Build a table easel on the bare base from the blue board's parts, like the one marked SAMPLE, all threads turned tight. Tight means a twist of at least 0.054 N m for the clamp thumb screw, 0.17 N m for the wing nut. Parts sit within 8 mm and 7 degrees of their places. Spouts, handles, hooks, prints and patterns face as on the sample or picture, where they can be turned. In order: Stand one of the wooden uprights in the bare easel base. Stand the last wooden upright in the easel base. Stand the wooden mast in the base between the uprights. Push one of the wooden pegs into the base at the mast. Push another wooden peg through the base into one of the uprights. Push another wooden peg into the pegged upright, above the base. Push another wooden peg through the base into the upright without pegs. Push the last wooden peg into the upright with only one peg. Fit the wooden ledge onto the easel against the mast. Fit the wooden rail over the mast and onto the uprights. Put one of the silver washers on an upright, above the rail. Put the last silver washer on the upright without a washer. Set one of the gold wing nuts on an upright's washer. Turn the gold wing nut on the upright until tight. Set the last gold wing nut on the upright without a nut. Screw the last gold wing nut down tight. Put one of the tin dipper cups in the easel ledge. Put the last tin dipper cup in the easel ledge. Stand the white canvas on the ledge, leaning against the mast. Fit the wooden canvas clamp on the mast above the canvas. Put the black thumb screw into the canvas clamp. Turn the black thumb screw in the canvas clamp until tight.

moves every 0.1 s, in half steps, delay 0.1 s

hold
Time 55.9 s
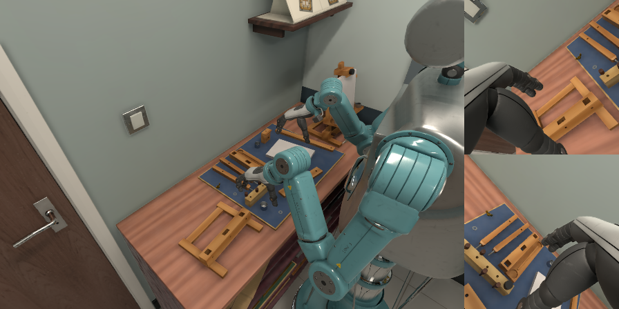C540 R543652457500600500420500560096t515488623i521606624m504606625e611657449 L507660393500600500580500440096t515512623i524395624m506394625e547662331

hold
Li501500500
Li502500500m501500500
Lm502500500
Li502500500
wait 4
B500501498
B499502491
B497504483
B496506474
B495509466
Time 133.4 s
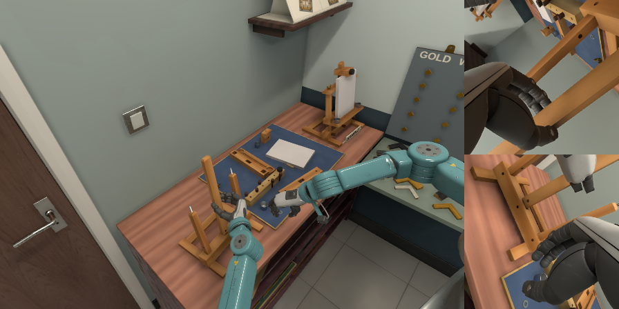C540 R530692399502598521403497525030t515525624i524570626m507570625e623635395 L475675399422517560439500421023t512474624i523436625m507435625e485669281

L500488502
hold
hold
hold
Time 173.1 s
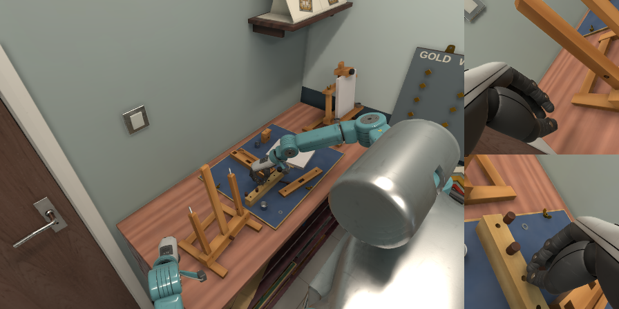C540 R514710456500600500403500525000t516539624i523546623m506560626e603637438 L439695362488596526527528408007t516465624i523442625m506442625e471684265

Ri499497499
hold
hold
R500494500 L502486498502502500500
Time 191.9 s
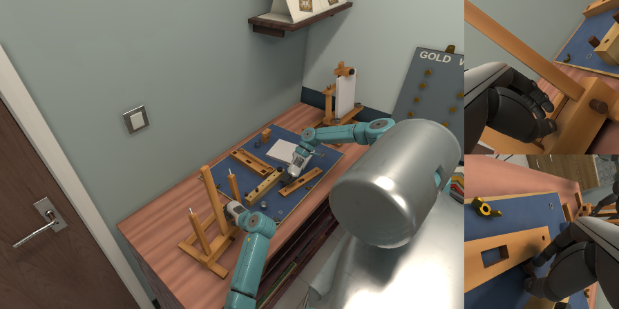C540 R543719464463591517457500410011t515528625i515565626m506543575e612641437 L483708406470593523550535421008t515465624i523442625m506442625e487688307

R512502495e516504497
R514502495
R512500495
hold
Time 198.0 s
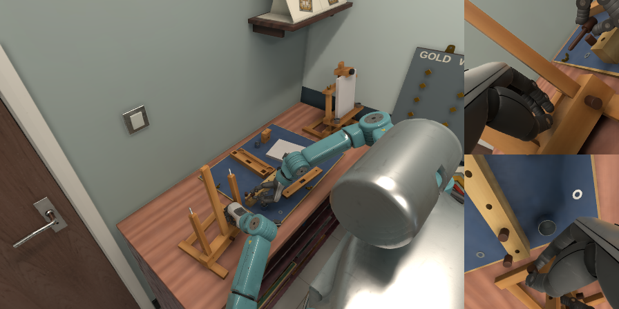C540 R505703431407534517528591470002t515535625i516559626m507544567e607636438 L484710405470592523550536421000t514457621i523442625m506442625e488689306

R485504489512488503500 Lt502523505
Lt502524505
Lt502525505
Lt502525505
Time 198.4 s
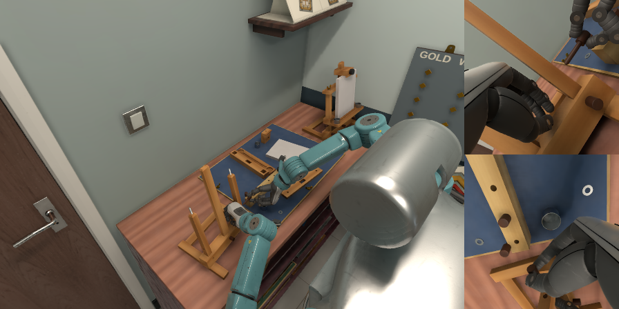C540 R503704429406531512528594480002t515535625i516559626m507544567e604637438 L483710406470592524550536421001t514458621i523442625m506442625e488688306

Lt503526506
Lt503527506
Lt503528505
R498502502 Lt503528505
Lt503529505
R498500502
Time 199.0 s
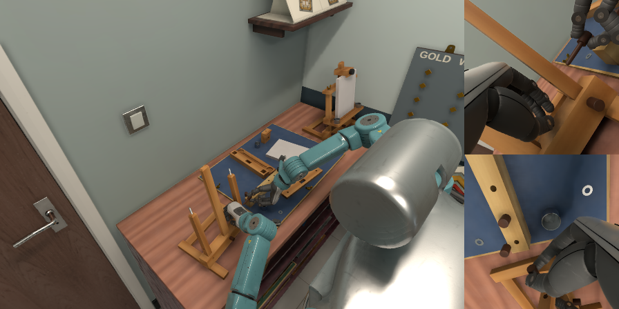C540 R503704429406531512528594479002t515535625i516559626m507544567e604637438 L483709406470592524550537421002t514459622i523442625m506442625e488688306

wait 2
Lt503529504
R496502500500498502500 Lt503530504
R494502496498496504500
R492502492496496504500
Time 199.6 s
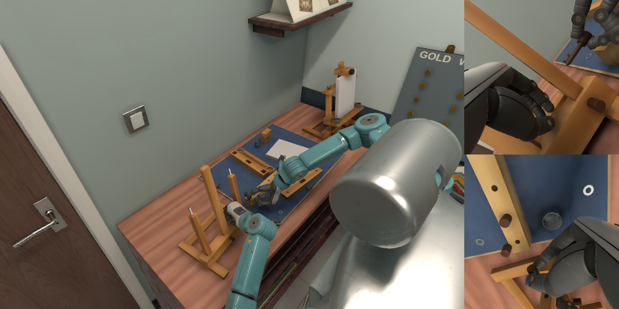C540 R503704429405530512528594480002t515535625i516559626m507544567e604637438 L483709406470592524550537421003t515460623i523442625m506442625e488688306

R489502491494496502500 Lt503531504
R487500491496496502500
R490500493
R491500490
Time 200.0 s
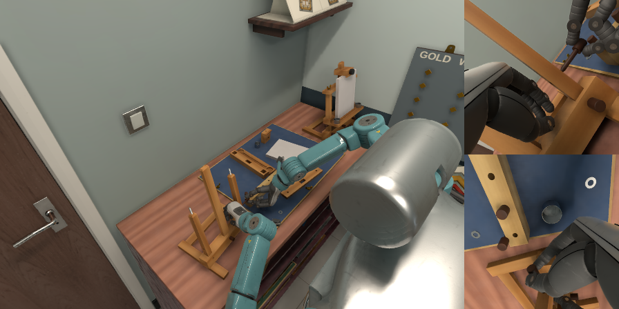C540 R500704427404528508526594478002t515535625i516559626m507544567e602638438 L483709406470592524550537421003t515460622i523442625m506442625e488688306

R489500487
R487500483
R487500483t500504499i500497499
R489500487
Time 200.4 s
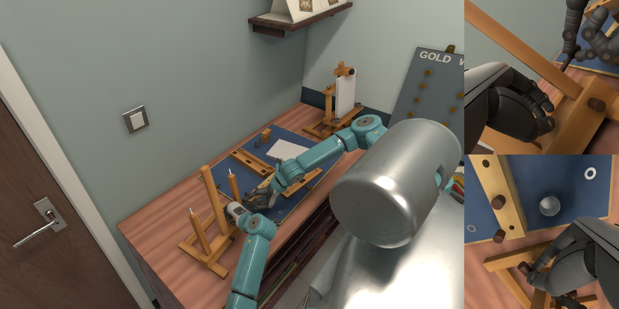C540 R498704424404528508526594478000t515538624i517555625m507544567e600639438 L483709406470592524550537421003t515460622i523442625m506442625e488688306

R491502490t500502501i500498501m500500507
hold
Rt500502501i500498501
R500500500t500501500
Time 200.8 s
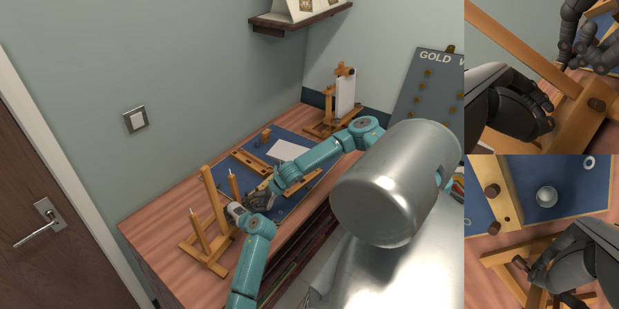C540 R497704422404528508526594478000t515540624i516554626m507543572e598639438 L483709406470592524550537421003t515461622i523442625m506442625e488688306

Rt500506498i501493498m499500500
Rt501510497i502489496m500500497
Rt501508497i502491497
Rt500501499i500499499m500500499
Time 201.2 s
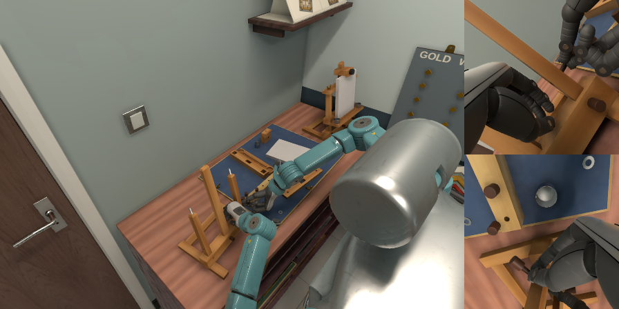C540 R497704421404528508526594478000t515541624i517552626m506544573e598639438 L483709406470592524550537421003t515461622i523442625m506442625e488688306

Rt500494500i499507500m500500502
Rt500492500i499509500m500500503
Ri499508500
hold
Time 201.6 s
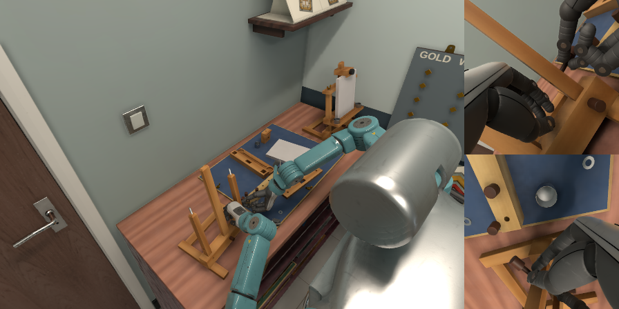C540 R497704421404528508526594478000t515537624i516556625m506544573e598639438 L483709406470592524550537421004t515461622i523442625m506442625e488688306

hold
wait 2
R498502502
R496502502
hold
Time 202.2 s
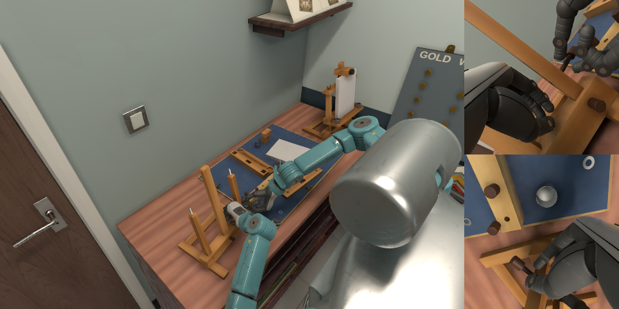C540 R497704422404528508526594478004t515533624i516561625m506544574e598639438 L483709406470592524550537421003t515461622i523442625m506442625e488688306

R494500502
R492500502
R492502502
R494502502
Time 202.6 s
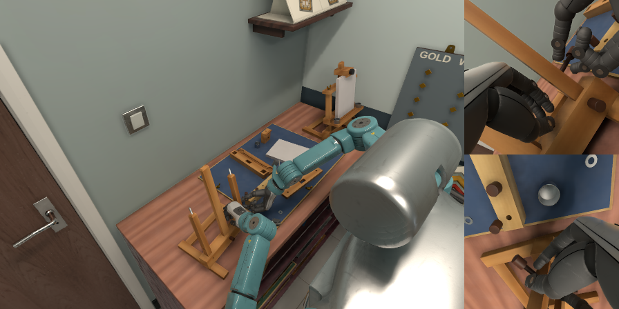C540 R496704422404528508526594478004t515533624i516561625m506544574e597639438 L483709406470592524550537421004t515461622i523442625m506442625e488688306

R494502500
hold
hold
hold
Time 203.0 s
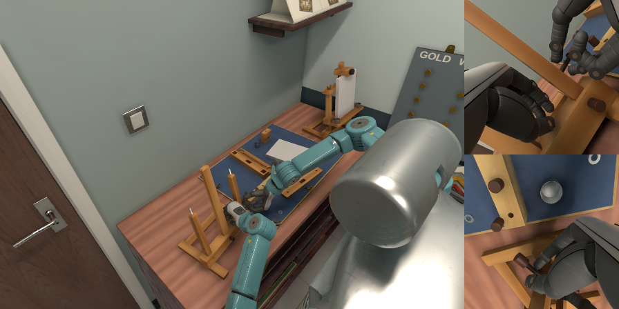C540 R495704422404528508526594478004t515533624i516561625m506544574e596639437 L483709406470592524550537421004t515461622i523442625m506442625e488688306

R498502506
R498502508
R499504510
R499504510
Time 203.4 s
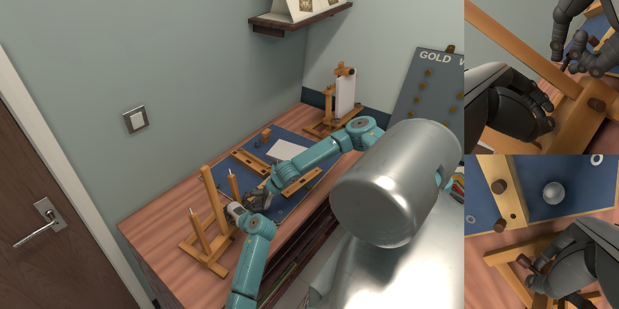C540 R494704423404528508526594478004t515533624i516561625m506544574e596639438 L483709406470592524550537421004t515461622i523442625m506442625e488688306

hold
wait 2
Rt500505500i501495500
R500502500
hold
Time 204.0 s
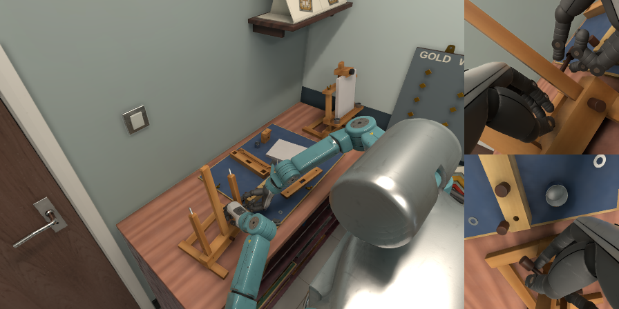C540 R494705424404528508526594478003t515534624i516560626m506544574e596639438 L483709406470592524550537421004t515461622i523442625m506442625e488688306

Rt500504500i500495500
Rt500501500i500498500
Rt500504499i500494498m500500499
Rt501508497i502491496m500500497
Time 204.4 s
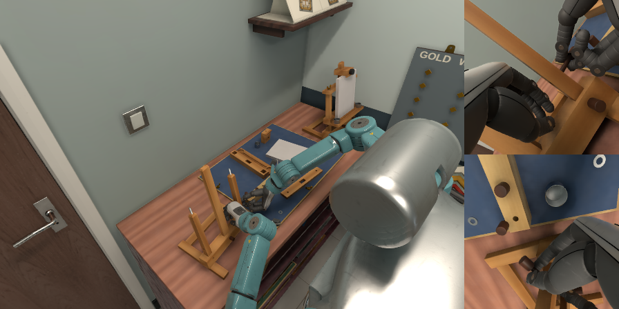C540 R494705424404528508526594478000t515538625i516556626m506544574e596639438 L483709406470592524550537421004t515461622i523442625m506442625e488688306

Rt501510496i502490496
Rt501511496i502490496m500500497
Rm500500497
Rm500500497
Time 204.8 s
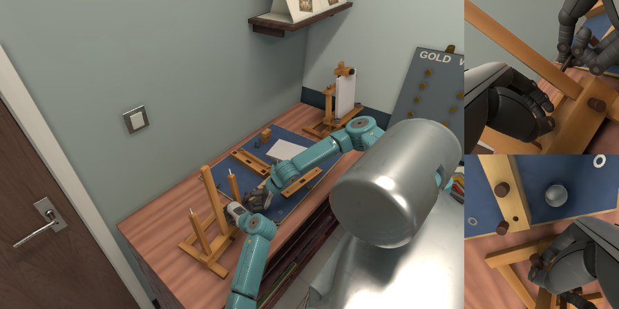C540 R494705424404528508526594478000t516542623i517551624m506544571e596639438 L483709406470592524550537421004t515461622i523442625m506442625e488688306

R500502502m500500497 Lt503530504
Rm500500497
Rm500500497
R500502500m500500497
Rm500500497
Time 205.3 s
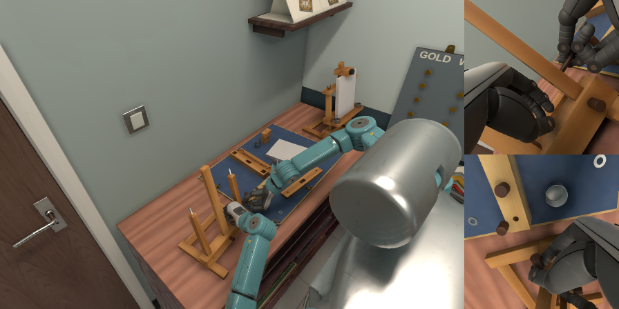C540 R494705424404528508526594478000t515542623i517551624m506544566e596639438 L483709406470592524550537421004t515461622i523442625m506442625e488688306

Rm500500497
Rm500501498
Lt503529504
Rt502512495i502488495
Rt502517493i503483493
Ri503483492 Lt503529505
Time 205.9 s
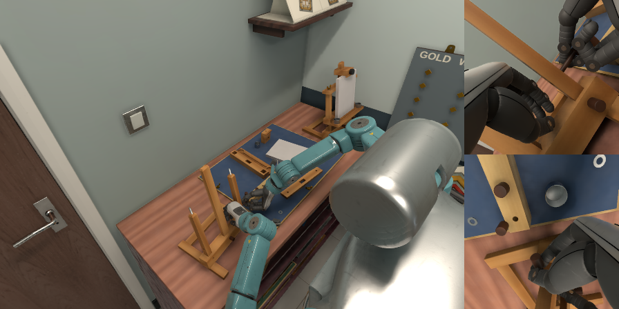C540 R494705424404528508526594478000t516542623i517550624m507545563e596639437 L483709406470592524550537421004t515461622i523442625m506442625e488688306

Rt502517493 Lt503528505
hold
R498502498
R496500494
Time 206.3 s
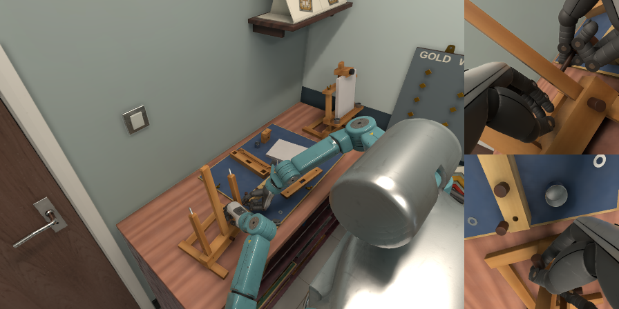C540 R494705424404528508526594478000t515542623i517549624m507545563e596639437 L483709406470592524550537421003t515460622i523442625m506442625e488688306

R494500492 Lt503528505
R494500492
R494502492t503512496i502490496m500500499
R494502494t503506498i501496498
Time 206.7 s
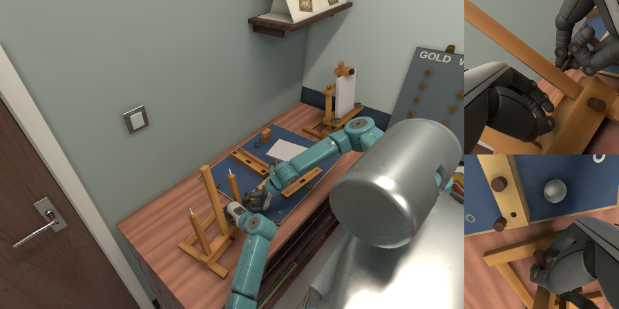C540 R493705422404528508526594478000t513542623i517549624m507545563e595640437 L483709406470592524550537421003t515460623i523442625m506442625e488688306

R496500496
Lt503529504
Rt503509497i501491497
Rt503512496i502489496 Lt503530504
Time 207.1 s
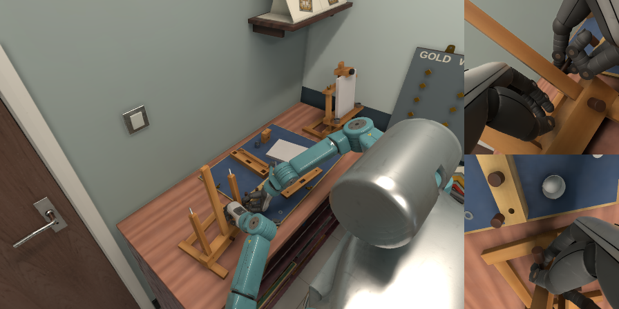C540 R493705421404528508526594478000t514541623i517551624m507545562e594640437 L483709406470592524550537421003t515460623i523442625m506442625e488688306

Rt501499501i499502501m500499512
Ri499501501
Rt501498501i499501501 Lt503530504
Rt501495501i499504501
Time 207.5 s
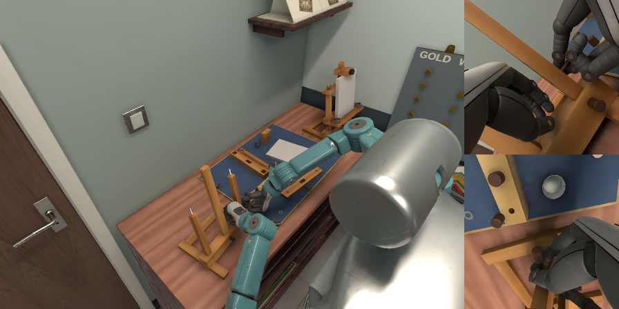C540 R493705421404528508526594478000t514540624i517553625m507543571e594640437 L483709406470592524550537421003t515460623i523442625m506442625e488688306

Rt501491500i499510500 Lt503531504
Rt501490500i499512499
hold
Ri499505500
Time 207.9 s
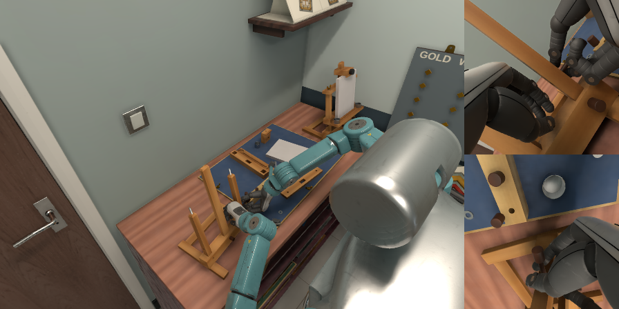C540 R493705421404528508526594478004t515533624i516560626m507544574e594640437 L483709406470592524550537421003t515460622i523442625m506442625e488688306

hold
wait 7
R500502502
R504502504
R508500508
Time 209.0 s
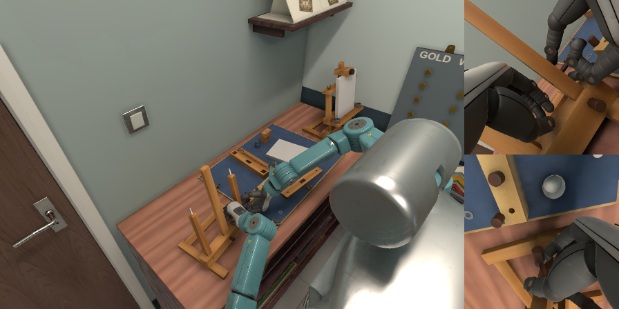C540 R493705421404528508526594478011t515529624i515565626m507544574e594640437 L483709406470592524550537421004t515461622i523442625m506442625e488688306

R515500511
R519500513500498500500
R521500515498496500500
R519500517498488500500
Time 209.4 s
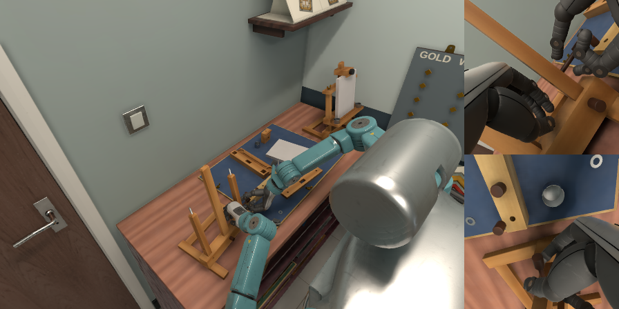C540 R496705423404528507526594478011t515529624i515565626m507544574e598639438 L483709406470592524550537421004t515461622i523442625m506442625e488688306

R515502517496476502500
R509500515496474504500
R505498512498484502500e504486502
hold
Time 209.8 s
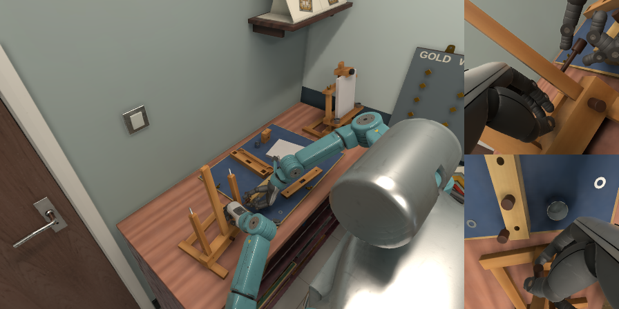C540 R499704426404526494527594479011t515529624i515565626m507544574e601636438 L483709406470592524550537421004t515461622i523442625m506442625e488688306

R498500500500498500500
hold
hold
R500502500
